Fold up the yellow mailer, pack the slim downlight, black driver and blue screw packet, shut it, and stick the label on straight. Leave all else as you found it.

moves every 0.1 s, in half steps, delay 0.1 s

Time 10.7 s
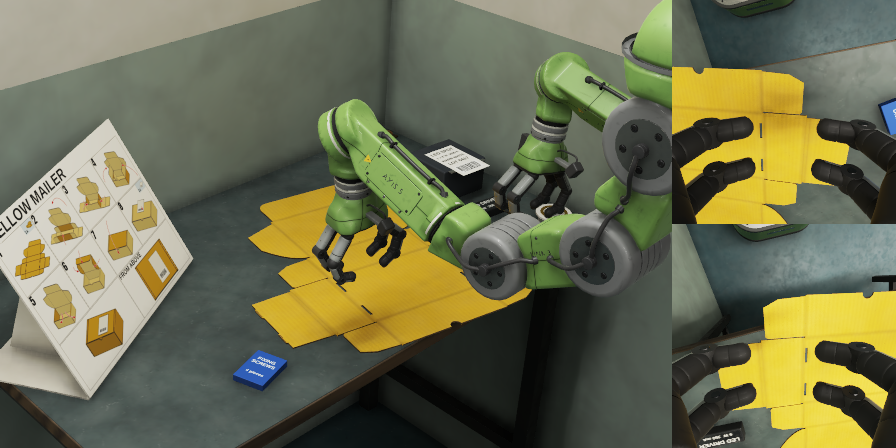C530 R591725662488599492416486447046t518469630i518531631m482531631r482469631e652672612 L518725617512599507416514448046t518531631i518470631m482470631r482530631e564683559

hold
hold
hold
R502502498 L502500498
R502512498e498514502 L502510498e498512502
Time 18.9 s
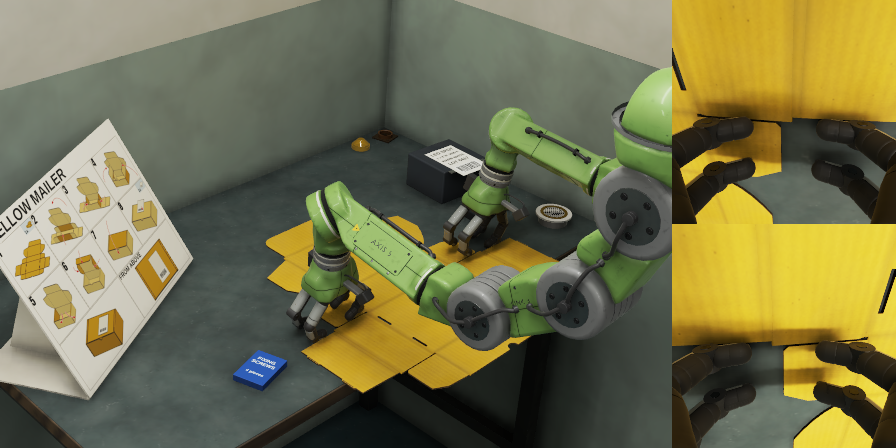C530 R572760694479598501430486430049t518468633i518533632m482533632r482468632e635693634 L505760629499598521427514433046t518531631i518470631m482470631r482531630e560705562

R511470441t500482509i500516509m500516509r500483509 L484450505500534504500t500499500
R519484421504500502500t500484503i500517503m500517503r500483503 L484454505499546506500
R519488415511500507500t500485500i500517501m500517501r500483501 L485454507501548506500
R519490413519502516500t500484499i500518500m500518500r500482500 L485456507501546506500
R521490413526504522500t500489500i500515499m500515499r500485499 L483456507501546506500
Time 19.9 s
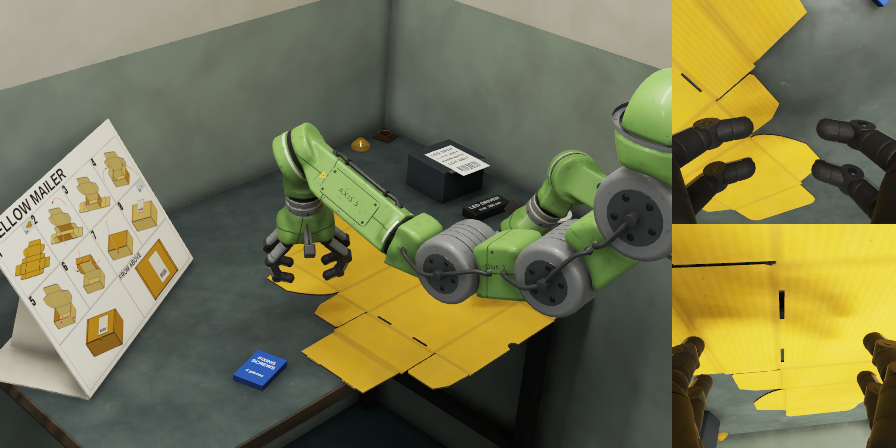C530 R579750659458585532430492429126t518426647i518574646m482574646r482426646e668706595 L496737633506598520400506498046t518531631i518470631m482470631r482531630e549690570

R503498416536502527500 L485456507499548506500
R483506422536502529500 L483456507499548506500
R460512430536502529500 L483456509501546506500
R443518443536502529500 L485458509501546506500
R436524452534502527500 L483458507501546506500
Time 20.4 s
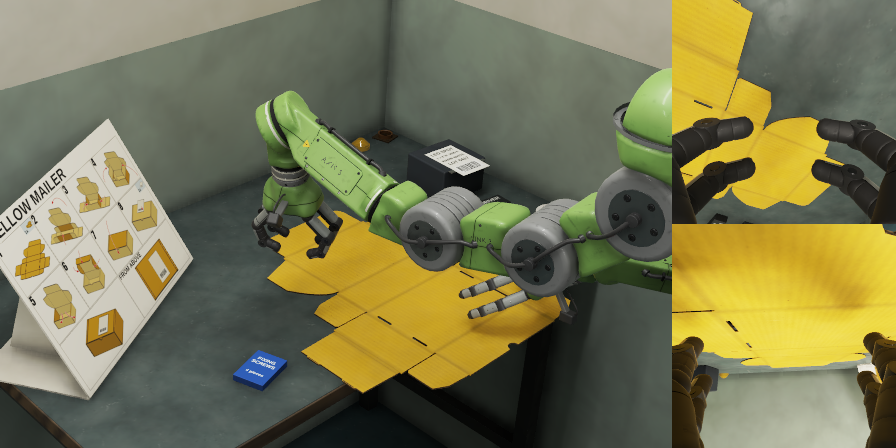C530 R576749640443559557429498430126t518425647i518574646m482574646r482426646e688709591 L491726635509598517408501539046t518531631i518470631m482470631r482531630e543680574

R453528466524502520500 L484456505501548506500
R479530482 L486456505501546506500
R498528496 L492468503499532506500
R504524500 L500484500
R502524502t500501500 L504496498500502500500
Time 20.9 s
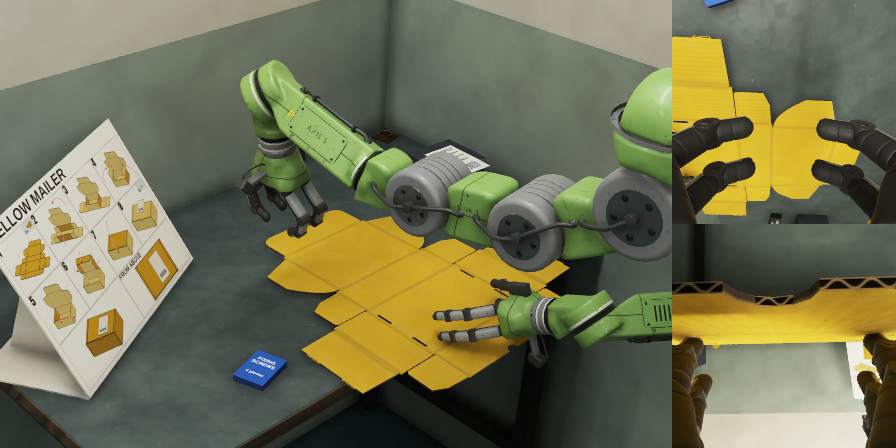C530 R566755633437540566427500431126t518425647i518574646m482574646r482426646e682716595 L487717637510598514430497571046t518531631i518470631m482470631r482531630e538669578

R499524506
R495518508
R493514507t501501500
R493508507i500499501
R495502510
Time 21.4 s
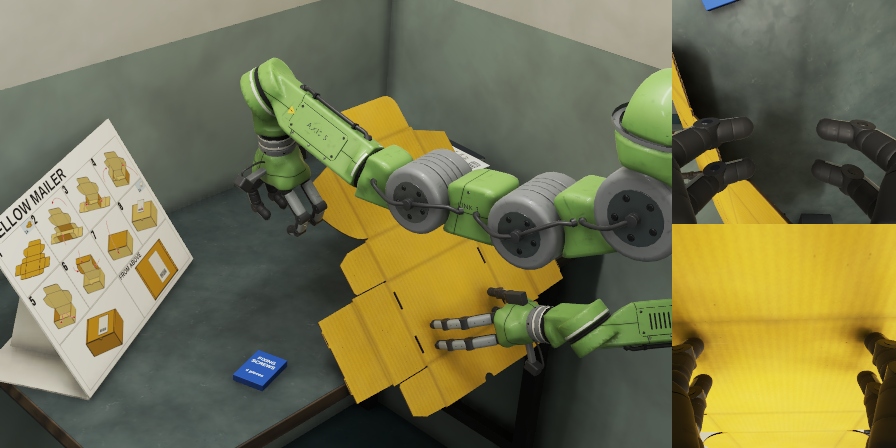C530 R565761635437541566428500431126t518426646i518574646m482574646r482426646e679717594 L487716637510598514431497572046t518531631i518470631m482470631r482531630e538669578

R493502509
R491500509t500501500i500498501
R493500507
Ri500497501
Rr500501501
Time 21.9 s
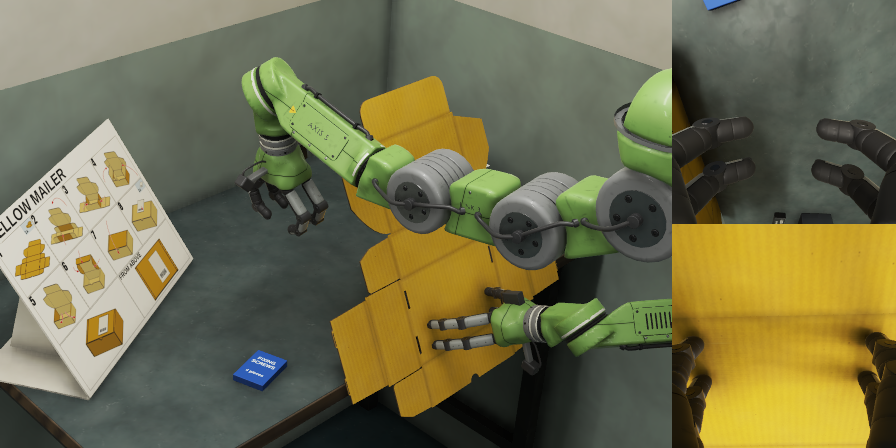C530 R564761636437541566428500431126t519426646i518576646m482574646r482425646e679717594 L488716636510598514431497572046t518531631i518470631m482470631r482531630e538668578

L500500502
Rm500499501
Ri500496502
hold
Rt499501501 L500500502
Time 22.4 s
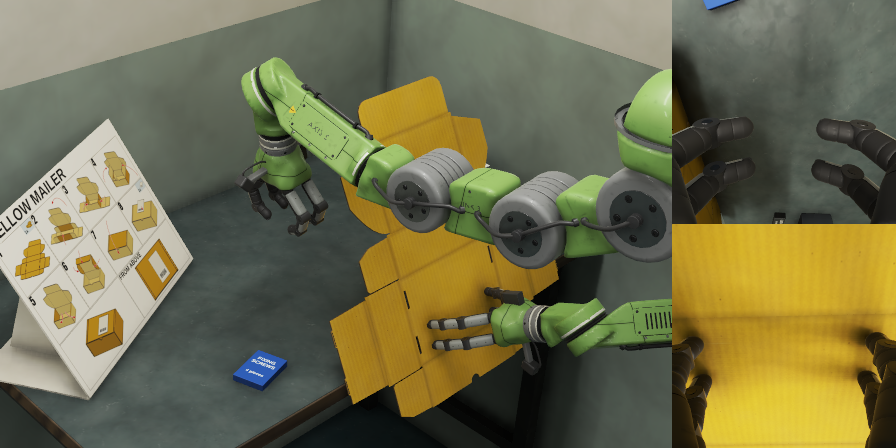C530 R564761636437541566428500431126t519426646i518575646m482574646r482425647e679717594 L488716637510598514431497572046t518531631i518470631m482470631r482531630e538668578

Ri500495502r500502501
hold
L500500502
hold
L511500513
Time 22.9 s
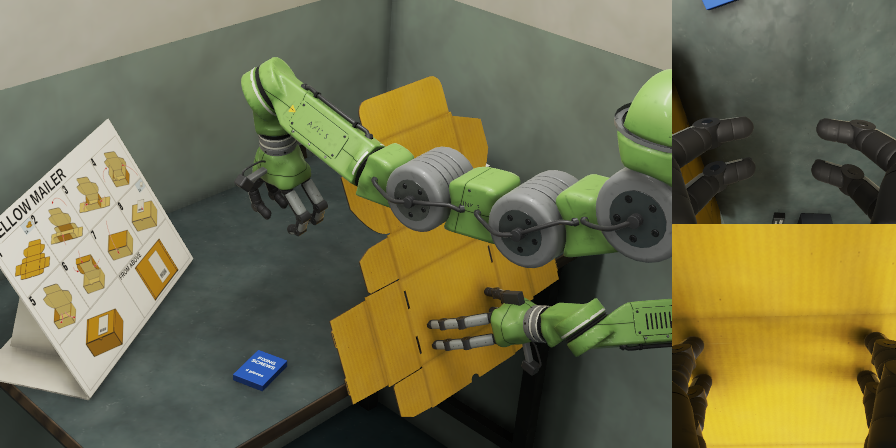C530 R564761636437541566428500431126t519426646i518575646m482574647r482425647e679717594 L487716637510598514431497572046t518531631i518470631m482470631r482531630e538668578

R493500507t499502501i500495501 L541500540
L565500564
Ri500495501 L574500573
Ri500495502r500503500 L563500562
Rt500502501 L539500535
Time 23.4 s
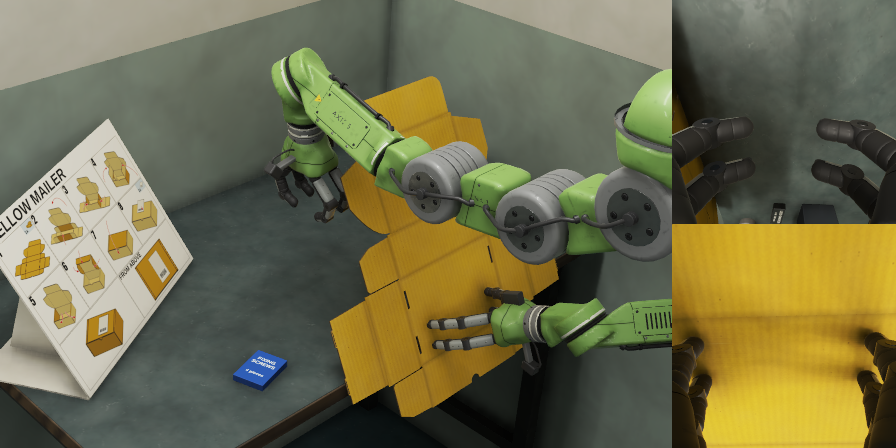C530 R564761636437541566428500431126t518426647i518574646m482574647r482426647e679717594 L500716649510598514431497572046t518531631i518470631m482470631r482531630e543668584

Ri500494502 L528496506
Rr500502501e494500499 L540490473e524560480
R494500505i500494502 L558486451504500496500
L569488440507502489500
Ri500496502e494502499 L567500449510502481500e531528444
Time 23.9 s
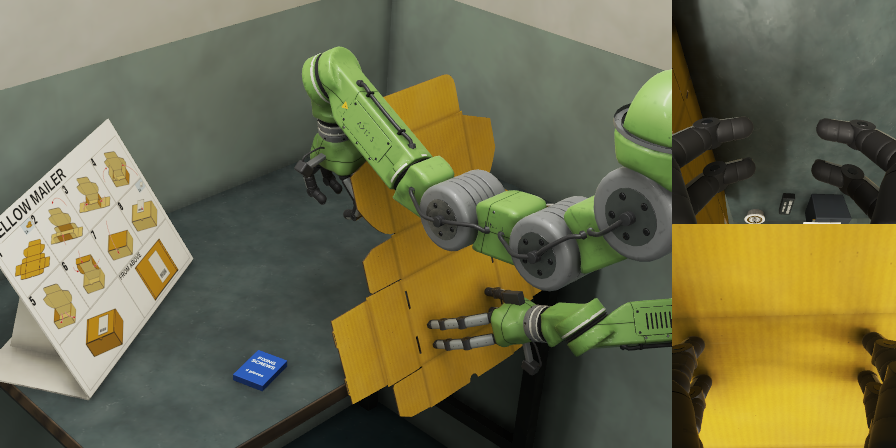C530 R565761636437541566428500431126t519427647i518571647m482575646r482426646e679717594 L514713644512598518430496572046t518531631i518470631m482470631r482531630e552681579

R493500507500500500500 L556536475510502477500m500499500e524526456
R489494509t500500499i500501501m500498501 L542554498510500479500
R485478513t500499499i500504499r500503502 L525542510
R480464518m500497501 L509518517
R476456524496500498500t500499500 L494516522
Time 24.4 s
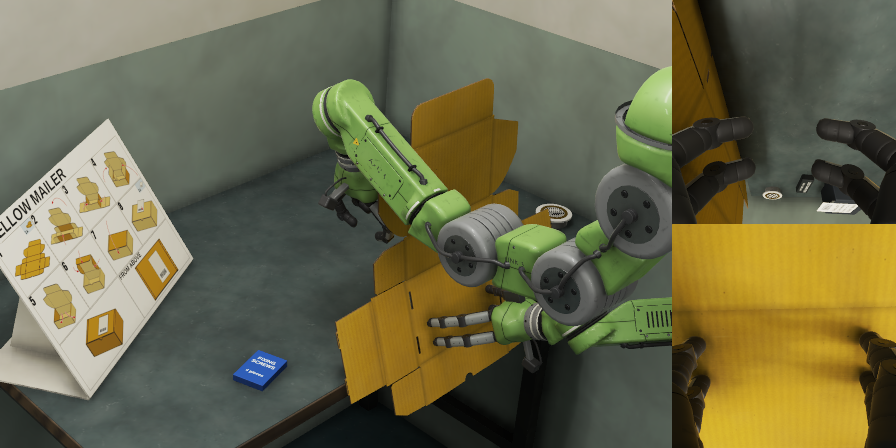C530 R564759636436540566428500430126t518427647i518572648m482577646r482423645e679717594 L523721642524594524430500572046t518531631i518470631m482470631r482531630e556686573

R474460526493500493500r500507503 L482528525
R469466530489500489500m500493502r500508503 L472544528500500504500m500499500
R465474535487500489500i500499500r500508503 L465558529499500508500
R461486537489500489500m500493503r500508503 L465566531499500510500
R461498537491500491500t498504502i500495502 L470574528501500510500m500498500
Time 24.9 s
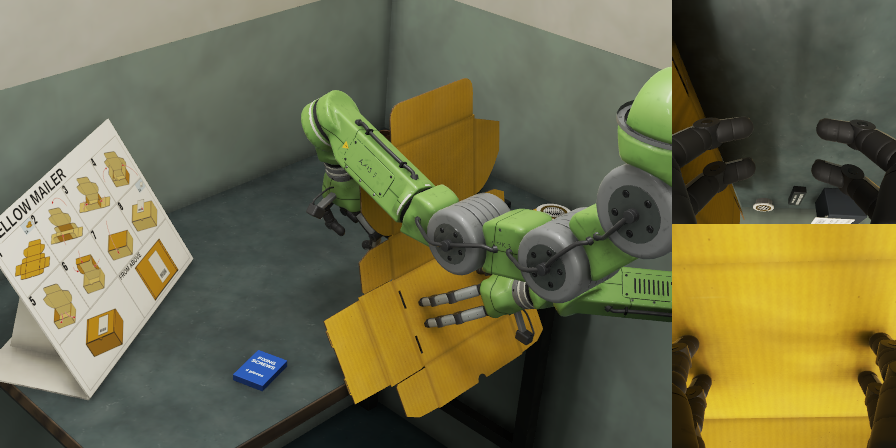C530 R560752641441552562428501431126t521421644i518580644m482573647r482427647e672714594 L517732650522595522431500572046t518531631i518470631m482470631r482531630e552684579

R465510535491500493500t497507503i500492504 L476578524501500510500
R471520530491500493500t497510504i500490504m500502499r500498499 L483586515503500512500
R484528519491498493500t498512505i500487506m500504499r500496499 L489590507503498514500
R493526509495498494500t499513505i500486505r500496498 L496580500503498514500
R500514502498500498500t500512504i500486505m500502499 L500542496
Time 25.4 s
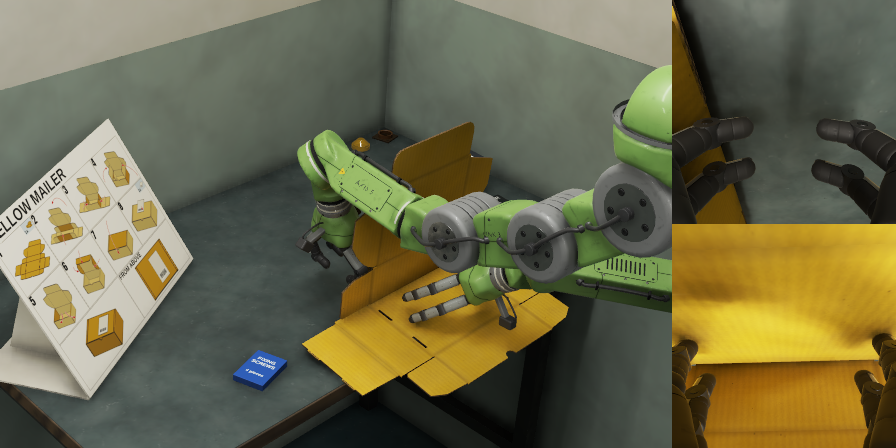C530 R554755646445561557428500431126t517424646i518579645m482573647r482428648e665713595 L512752653516596522431495572046t518531631i518470631m482469631r482531630e552686580

Rt501508502i500488504 L502512496503500506500i500499500
Rt502505502i500489504 L502500496
R504508500t502503501r500499500
Rt502501501
Rt503501500
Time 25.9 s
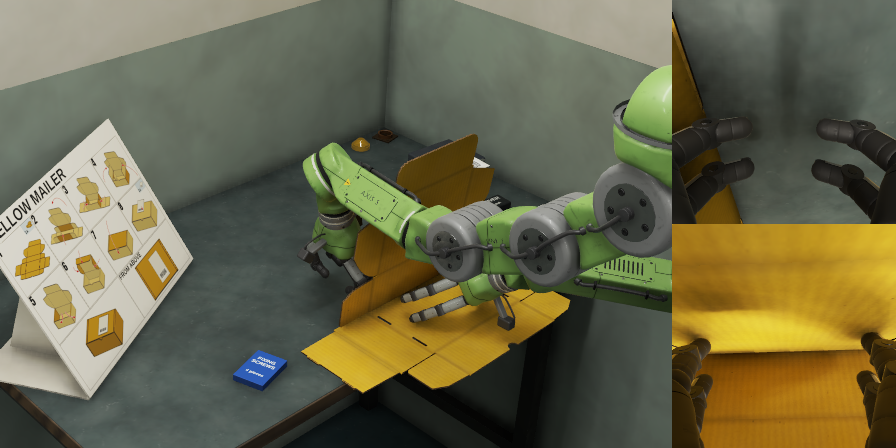C530 R554755646445561557428499431126t516430648i518572647m482574647r482426646e664713595 L512755653513596523431492572047t518531631i518469631m482469631r482531630e554689579

R506510499t503500500i500493503 L506502497501500506500
R510512495t503499500i500494503 L519502492509500515500m500499499
R513512493 L531500487518498524500
R513512493t504498499i500495501 L537496487527498534500
Rt504498499i500497501 L537492489533498539500
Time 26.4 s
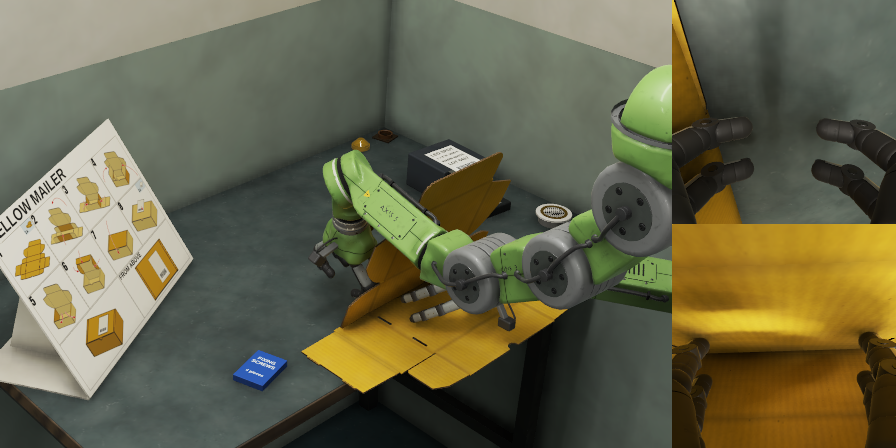C530 R554755645444561557428499431126t517429648i518571648m482574646r482426647e665713595 L515755652501595531432478570047t518531631i518469631m482468630r482531630e560699574

Rt504497499 L533492491535500537500
Ri500499500 L519494494m500501501
Rt503498499 L494502498495498494500
Rt503498498i500501499 L470508503470498469500
Rt503498498 L450514502463500459500
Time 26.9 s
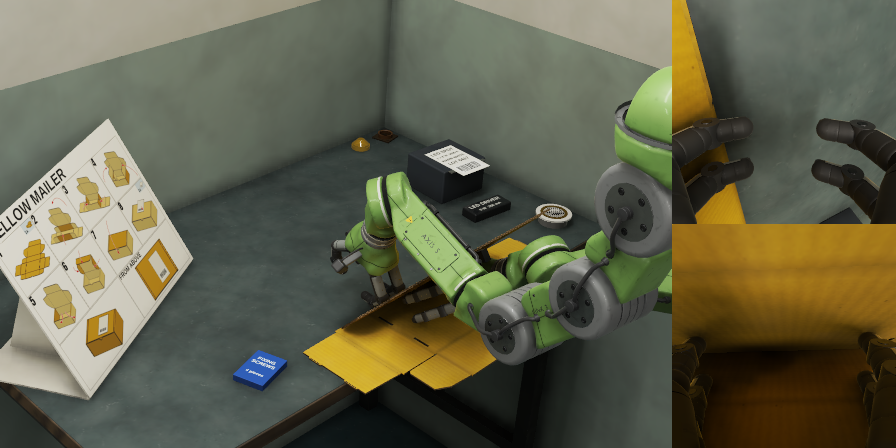C530 R555755645445560557428500431126t518427647i518570648m482574646r482426647e665713595 L518754651489590542436462566046t518531631i518469631m482468631r482531630e572711562

Rt503497499i500502500 L441510487471502463500
L435494456482502476500
Ri500502499 L430482432489500489500
Ri500503499 L428476424493500493500
L430476424495500494500
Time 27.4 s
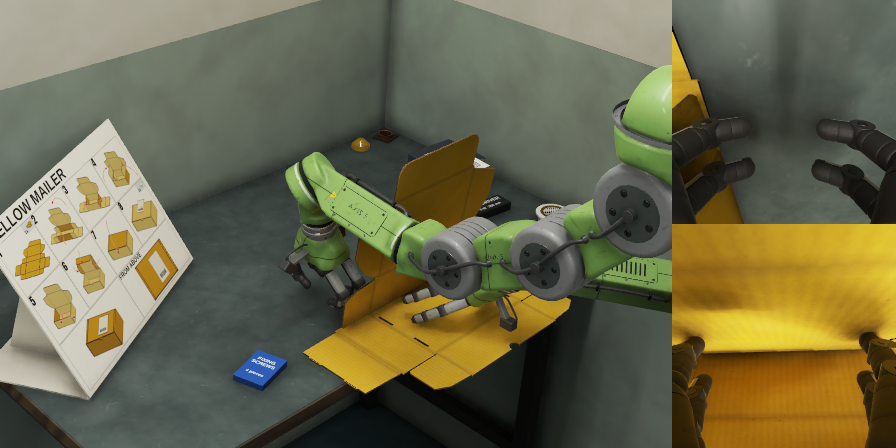C530 R555755645445561557428500431126t519426647i518571648m482574646r482426647e665713595 L503754641511597523431491572047t518531631i518469631m482469631r482531630e552692573

Rt502497499i500504498 L434474422494500496500
L455472420494500496500
Ri500504498 L495464419493500493500
Rt502498499 L522464430
L521478460496500498500
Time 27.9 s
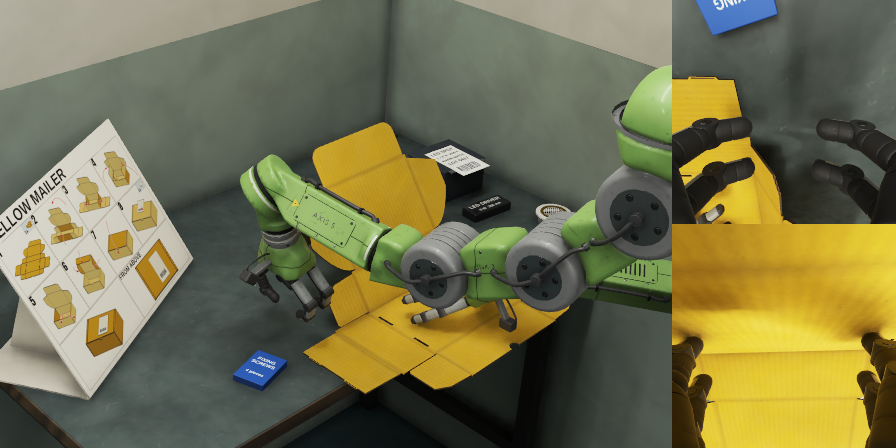C530 R555755645445561557428500431126t519425646i518573647m482574646r482426647e665713595 L492746621516597518430498572047t518531631i518469631m482469631r482531630e544690565

hold
hold
Rt502499500
hold
hold
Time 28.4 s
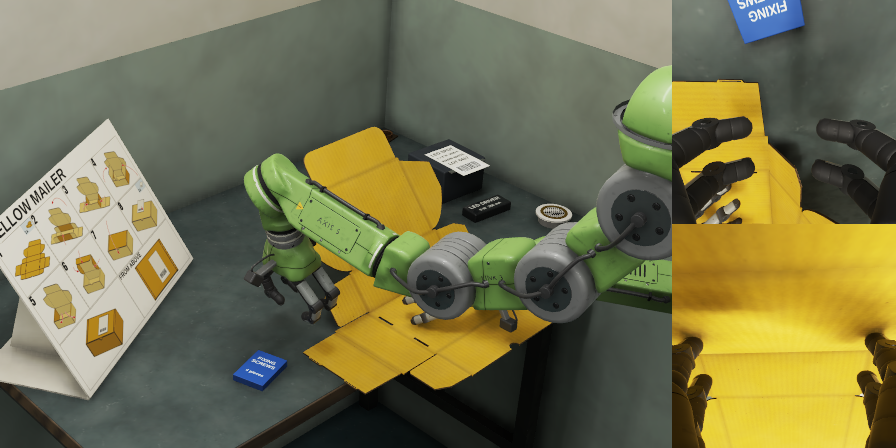C530 R555755645445561557428500431126t519425647i518575646m482574646r482426647e665713595 L494745618517597517431500572047t518531631i518469631m482469631r482531630e546693563

Ri500501500 L506496501
Rt502500499
hold
Rt502500500 L502500500
hold
Ri500500501 L504498498
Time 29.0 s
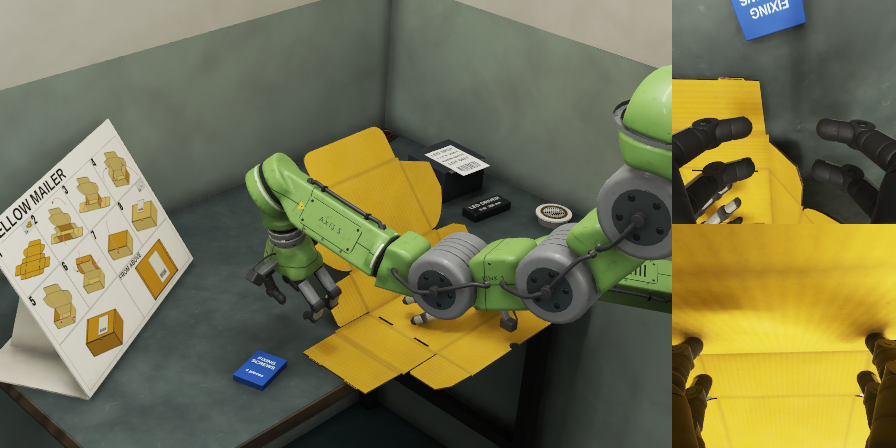C530 R555755645445561557428500431126t518425646i518575646m482574646r482426647e665713595 L495745618517597517431500572047t518531631i518469631m482469631r482531630e546693563

R506500499 L528492474
R506486501i500499500 L559486447e550550460
R508482505491500491500t502500500 L578484428500500502500
R511486513481500482500t500501500 L587482425502500504500
R513494517476500476500t498500500 L594488434503500510500
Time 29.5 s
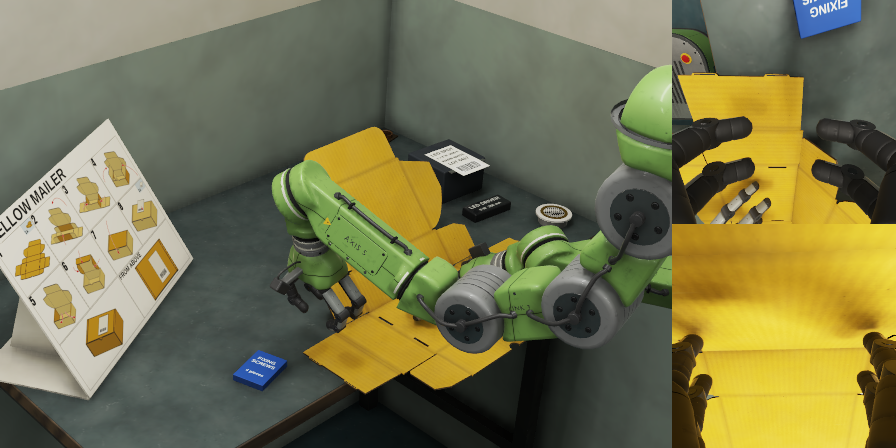C530 R556753646449568553428500431126t520426647i518574647m482574646r482426647e663711595 L508742605514597518430497571047t518531631i518469631m482469631r482531630e560703552

R512496519474500476500t498500500 L601496448503500514500
R510496519472500476500 L609506471503498516500
R512498519472500474500 L611512487505498516500
R510498521472500474500 L615518498504498518500
R510498521474500474500 L614522502504498518500
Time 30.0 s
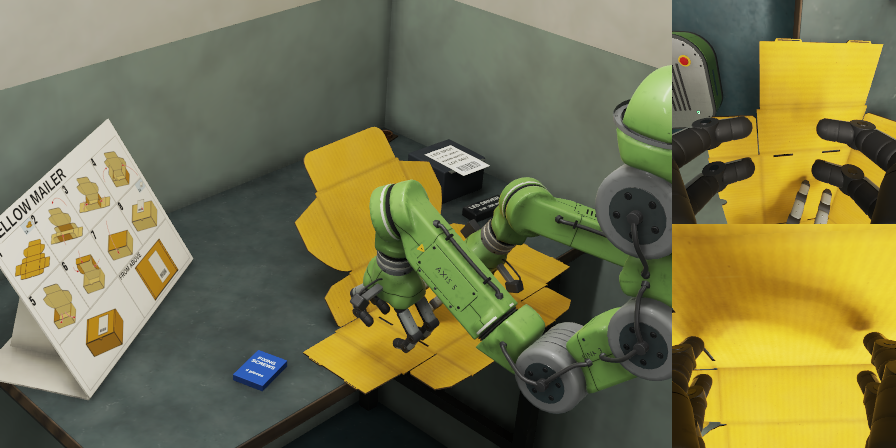C530 R559753650465586537428500430126t518426647i518574647m482574646r482426647e655707599 L532742598499597522430484570047t518531631i518469631m482469631r482531630e582713539

R510498519474500474500 L614524508506498519500
R512498519474500474500 L611524511506500519500
R512496519474500476500 L609526521506500519500
R512498519474500476500 L601530535506498519500
R510500521474500474500 L596534546508498519500
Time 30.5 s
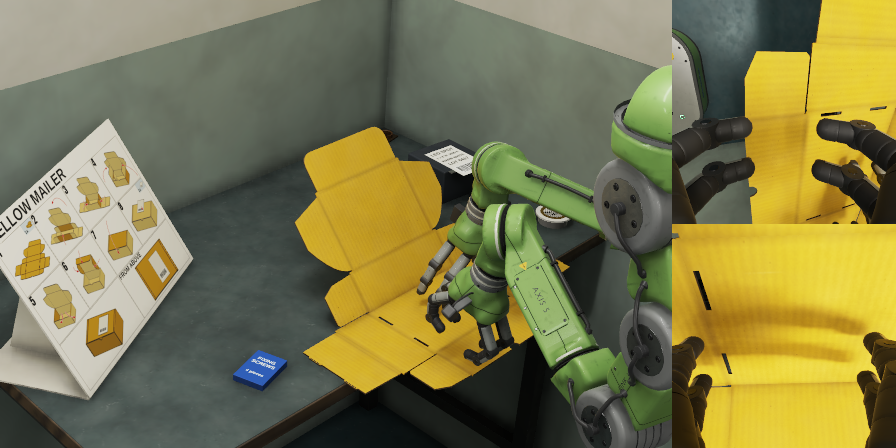C530 R562753655485598515428500430126t518426647i518574647m482574646r482426647e641699608 L560748602481595527434468567047t518531631i518469631m482469631r482531630e599720522

R510500521474500474500 L590538554508498519500
R507510515481500482500 L561546541505500512500
R504526504 L524554520
R504534498 L499550506
R502530496 L492536505
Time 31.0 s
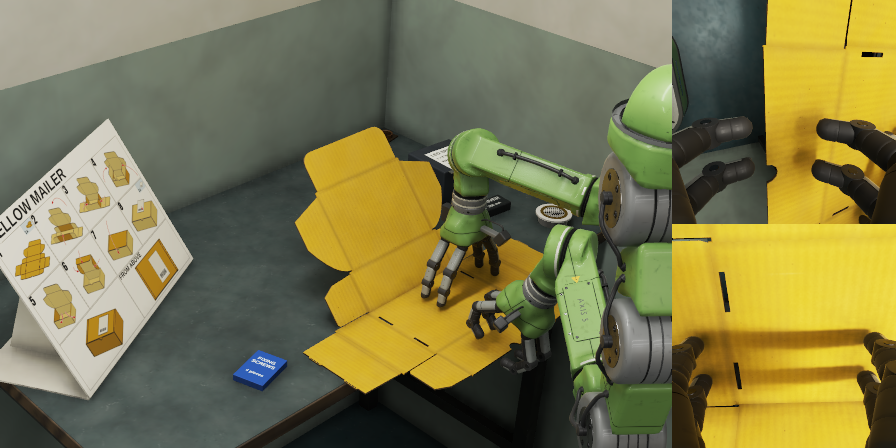C530 R564758658500600500428500430126t518426647i518574647m482574646r482426647e630692618 L574760612470591530437458565047t518531631i518469631m482469631r482531630e598721518

R502518496 L480518518
R502518498 L467504533
L469484534
Rt500502501r500502501 L485466517
L493454507
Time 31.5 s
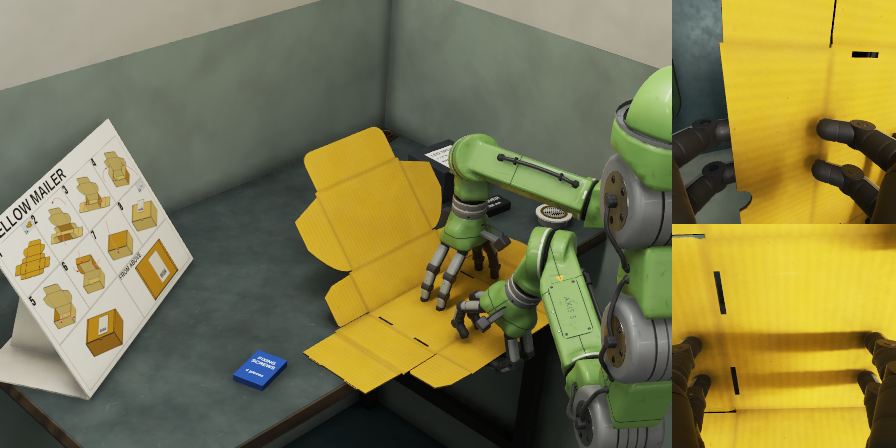C530 R564759658500600500428500430126t519425646i518574646m482574646r482425646e630693618 L569761617471591530437458565048t518531631i518468631m482468631r482531630e598722525

L491448509
L483448517i500502499m500502499
Rt499503501i500499501r500503501 L476450524i500503498
Rm500500501 L471456532i500504498m500504498
L467462537i500505498
